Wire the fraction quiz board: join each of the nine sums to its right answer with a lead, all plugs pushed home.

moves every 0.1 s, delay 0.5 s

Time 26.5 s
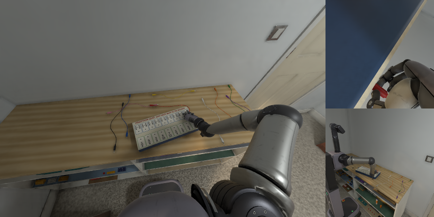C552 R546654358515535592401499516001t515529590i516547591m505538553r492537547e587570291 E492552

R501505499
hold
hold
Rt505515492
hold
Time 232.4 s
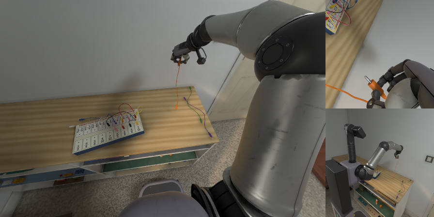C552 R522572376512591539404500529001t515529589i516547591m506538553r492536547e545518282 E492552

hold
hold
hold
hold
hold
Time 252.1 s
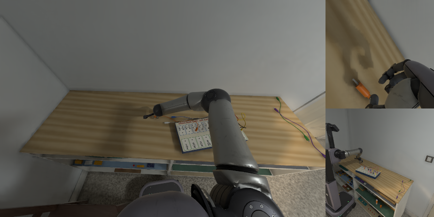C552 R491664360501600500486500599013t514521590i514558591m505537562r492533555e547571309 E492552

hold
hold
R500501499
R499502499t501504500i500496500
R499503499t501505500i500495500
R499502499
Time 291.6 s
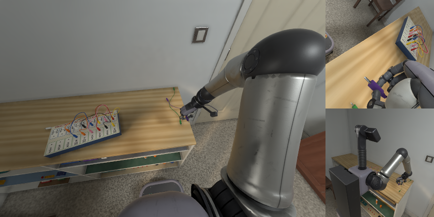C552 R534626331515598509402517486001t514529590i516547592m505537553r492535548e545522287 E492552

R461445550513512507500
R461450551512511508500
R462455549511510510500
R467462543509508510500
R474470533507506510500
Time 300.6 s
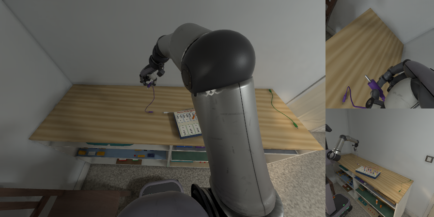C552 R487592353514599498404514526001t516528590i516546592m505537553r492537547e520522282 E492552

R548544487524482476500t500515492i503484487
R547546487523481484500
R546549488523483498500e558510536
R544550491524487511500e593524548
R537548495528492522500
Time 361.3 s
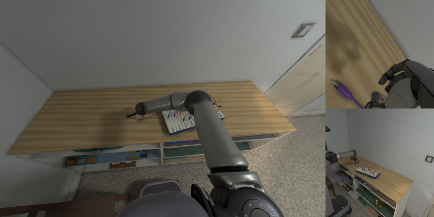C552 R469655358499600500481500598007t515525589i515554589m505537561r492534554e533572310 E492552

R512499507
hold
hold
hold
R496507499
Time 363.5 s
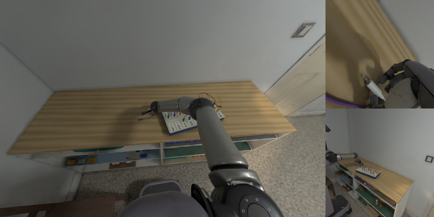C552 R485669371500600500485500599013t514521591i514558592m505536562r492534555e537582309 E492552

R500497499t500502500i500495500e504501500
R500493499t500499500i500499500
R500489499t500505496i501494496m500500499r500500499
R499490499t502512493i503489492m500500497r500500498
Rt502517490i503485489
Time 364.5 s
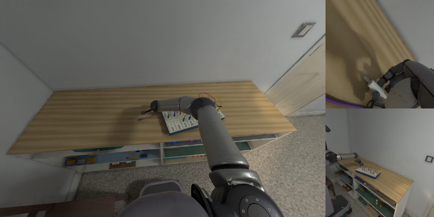C552 R485667371500600500484500599001t514528590i516547591m505536561r492534554e539581309 E492552

R502482496501497497500
R504464494502493493500m500500498r500500498
R507446491504487486500
R510432490506483480500
R513423491507482477500m500501499r500501498e512442492
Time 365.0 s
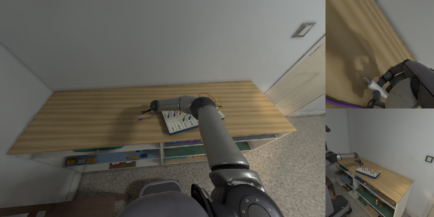C552 R485667371500600500484500599000t514528590i516546591m505537557r492534551e539581309 E492552

R516420494508484476500e512444488
R517422497509487477500
R516432498508490480500
R512446499506493484500t503516492r500501500
R508464499504496489500
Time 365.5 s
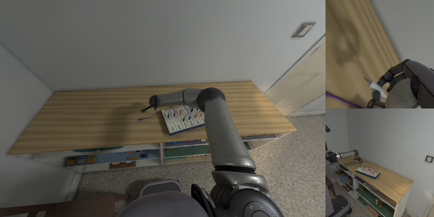C552 R488651369513599505472499596000t514528590i516546591m505537554r492534549e542567309 E492552

R504481500
hold
hold
hold
hold
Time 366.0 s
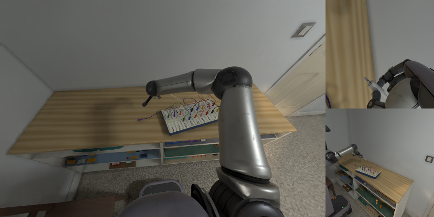C552 R495621369540589521454499589001t514528590i516546591m505537553r492535547e546547304 E492552

B496501496
B488503487
B480505480
B481505481
hold
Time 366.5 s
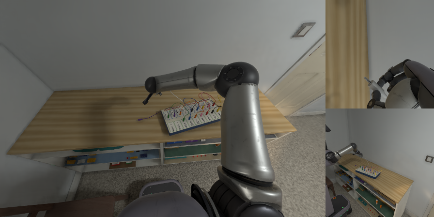C552 R496616369544587524453500588001t514529590i516546591m505537553r492536547e546544303 E492552

hold
hold
hold
hold
hold
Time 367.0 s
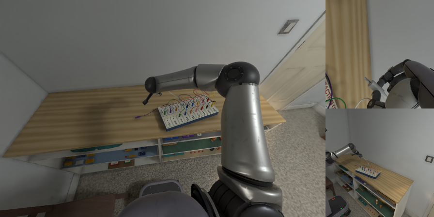C552 R496615369544587524453499588001t514529590i516546591m505537553r492536547e546544305 E492552

R499498498
hold
hold
hold
R503497491502496497500
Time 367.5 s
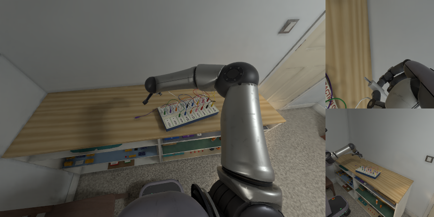C552 R496616369544587524453500588001t514529590i516546591m505537553r492536547e546544303 E492552

R508495482504492493500t504515492i504485489
R516492469508486487500
R523490458512481483500
R531494446514477481500e532477478
R536503441514475480500e535485480
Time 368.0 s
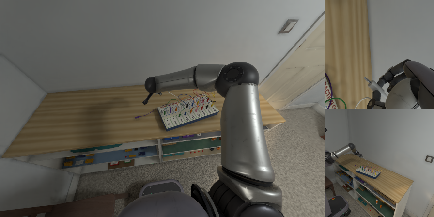C552 R496616369544587524453500588001t514529590i516546591m505537553r492536547e546544303 E492552

R535525451513478481500e526504495
R531546469511482483500
R525562490512487486500
R520566505513491489500e487552530
R516559513515494492500
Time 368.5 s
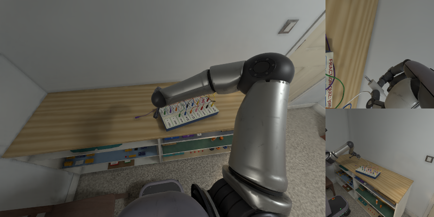C552 R506613354552571547433500574001t515528590i516546591m505537553r492536547e554536297 E492552

R513548516514496495500
R510534515511497497500
R507524512507498498500
R505513508
R502506504
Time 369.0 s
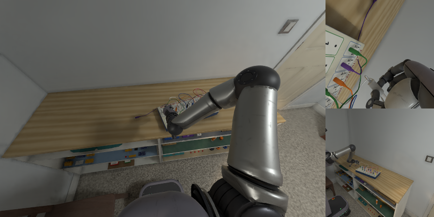C552 R518633347552549570419504558001t516528590i516546591m505538553r492536547e558545301 E492552

hold
hold
hold
R499499499
hold
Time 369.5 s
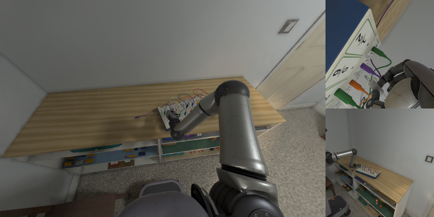C552 R522645353551537577417500555001t516528590i516546591m505538553r492536547e554560307 E492552

R498499499
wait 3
R499503498504500498500
R499508497507500496500
R499511497508500495500t501515493i504485489
R499510497507500495500
R499509498
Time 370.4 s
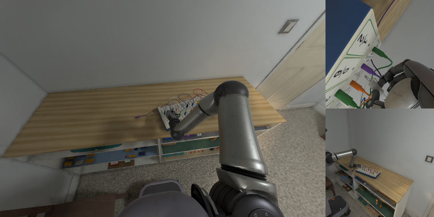C552 R522646353551537577417500555001t516528590i516546591m505538553r492536547e553561307 E492552

R499507498
R500505499
R500504499
R499503498
R497502497e503505500
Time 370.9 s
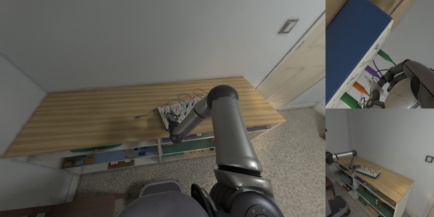C552 R522649352553528580417500555001t515528590i516546591m505538553r492536547e550566309 E492552

R497501496e502504500
hold
hold
hold
R499501498498500501500
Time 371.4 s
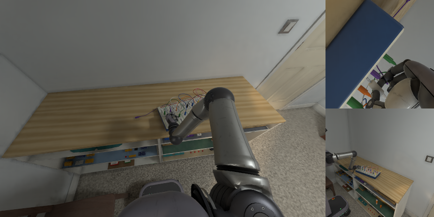C552 R521651352553527580417500555001t515528590i516546591m505538553r492536547e548569309 E492552

R498501497497500502500
R498502496496500503500
R498503496496500503500
R499504497496500503500
R500506498496500503500
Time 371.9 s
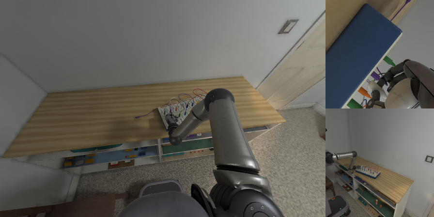C552 R521651352553527580417500555001t515528590i516546591m505538553r492536547e549570309 E492552

R501507498497500502500
R501507498
R501508498
R501508498
hold
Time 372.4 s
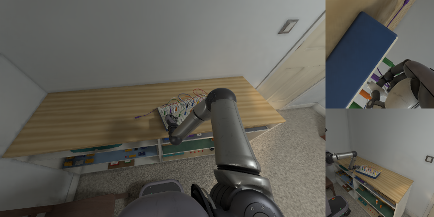C552 R520653351552533579417500555001t514528590i516546591m505538553r492536547e550569309 E492552

hold
hold
R500501498t502508497i502491495
R498499498t501500500i500499500
R494496492t500498500i500501500
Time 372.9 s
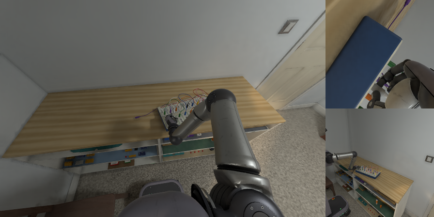C552 R521655351552535578417499555001t514528590i516546591m505538553r492536547e550570309 E492552

R490494486t500497500i499502500
R487490481t500496500i500503499
R486486480500500500500t500493501i499509500m500499502r500499502
R487480484498501502500t500496500m500500505r500499504
R489472489496502504500i499506500m500499506r500499505e509479496
R489458493493504509500m500500505r500499505
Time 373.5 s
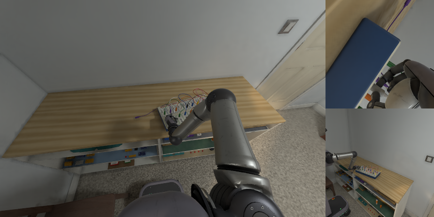C552 R520655350552536578417500555003t514527591i515548592m505538553r492536547e550570309 E492552

R485446495491505515500t501500500i500501500m500500504r500499504
R475438499491505520500m500500503
R464439504491505522500r500500502e519463484
R449453512491504522500e503478492
R437469519489504522500e486494501
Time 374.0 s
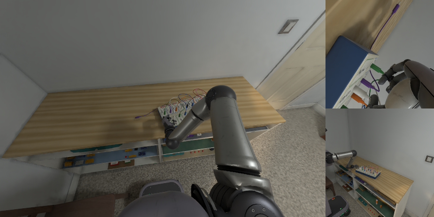C552 R515648343552539576417499556013t513521591i514556592m505537557r492535551e549566309 E492552

R429487524487506522500e471507509
R427500525484508522500e463516512
R430515524480510523500e460527513
R435530522477513523500e459538513
R446544520474516524500
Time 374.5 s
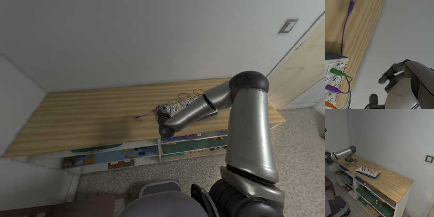C552 R503626344543561566424486563013t514521591i514557592m505536562r492534555e557550303 E492552

R457552517473519524500
R470552514474520522500
R479547510477519520500
R486539507483515515500
R490531504490511510500
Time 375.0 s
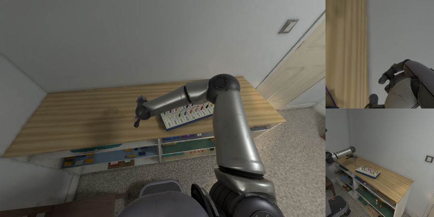C552 R474628353527586543438481576013t514521591i514557592m505536562r492534556e542557308 E492552

R493520502495506505500
hold
hold
hold
hold
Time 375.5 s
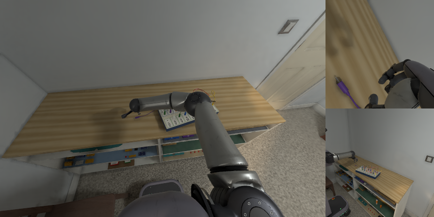C552 R460649358504600505465497594013t514521591i514557592m505536562r492534556e531575309 E492552

hold
hold
hold
R501500500
hold
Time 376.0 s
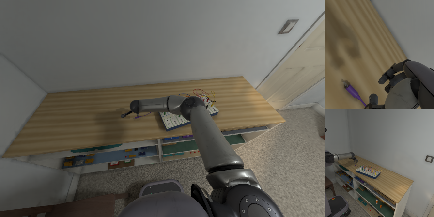C552 R458654358500600500470500595013t514521591i514557592m505536562r492534556e529579309 E492552

hold
R500499499
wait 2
R497508499
R495517498
R494528498
R494534498e487526494
R496532498
R497526498
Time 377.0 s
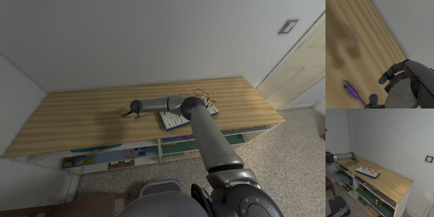C552 R458654358500600500470500595013t514521591i514557592m505536562r492534556e529580309 E492552

R499515499
hold
hold
hold
hold
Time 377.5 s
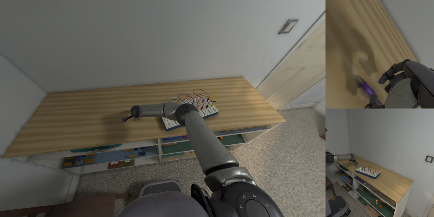C552 R456666358500600500470500595013t514521591i514557592m505536562r492534556e525587307 E492552

R500501499
R500502499t500504500i500496500
R500503499t500505500i500495500
hold
Rt500503500i501495500
Ri501495500
R499498499i501495500
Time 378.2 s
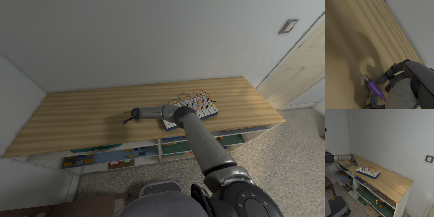C552 R456669358500600500470500595013t514521591i514557592m505536562r492534556e523590306 E492552

R499497499t500502500i500495500
R499493499t500501499i500497499
R500489499t501508496i501492495m500500498r500500498
R500490500t502514491i503487490m500500497
Rt502516491i503486490r500500497
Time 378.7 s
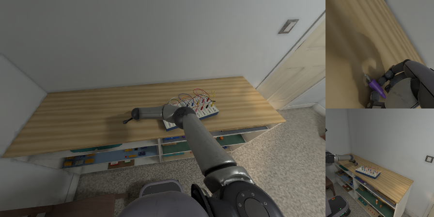C552 R456670358500600500470500595004t515527591i515550592m505536562r492534556e523590306 E492552

R500497499t502517491i503485491m500500497
Rt502516492r500500498
R500499499m500500497r500500498
Ri503485490r500500498
R501494499501499500500
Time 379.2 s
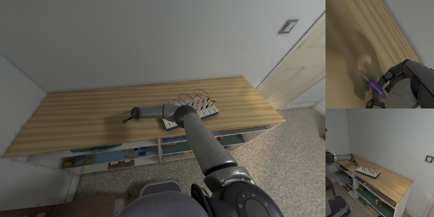C552 R456667358500600500470500595001t515528590i516547591m506537560r492534554e524589306 E492552

R503484497502497499500m500500498r500500498
R506471495506491495500
R508459493512485490500
R512449490518479485500m500501498r500501498e521458507
R518439487523477483500e528450504
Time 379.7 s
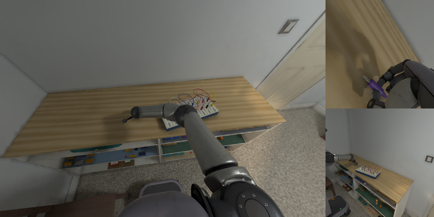C552 R456667358500600500470500596000t514529589i516547591m506537556r492534551e524588306 E492552

R525432484525477482500e533444500
R532430481526479483500e536442495
R539434478525482484500r500501499e540447491
R546440475524485485500
R554452472521488485500
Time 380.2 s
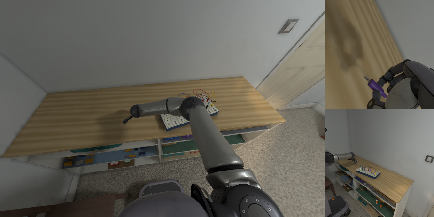C552 R459654356509599513456492589000t514529589i516547591m506537554r492534549e530578309 E492552

R562469469518491485500
R566492470514495484500e544482483
R566514475510498482500e534498489
R558535487509500478500e513512501
R545552502510501474500e488525513
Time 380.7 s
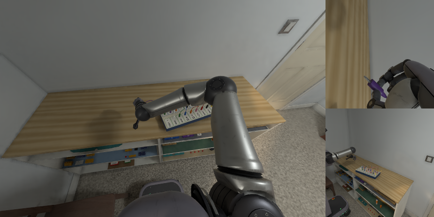C552 R473626350521583552428477566001t514529589i516547591m506538553r492536547e545555307 E492552

R532558514511502474500e471534519
R521553520512502477500e467538519
R515541519511501484500
R510530516508500490500
R507520511504500495500
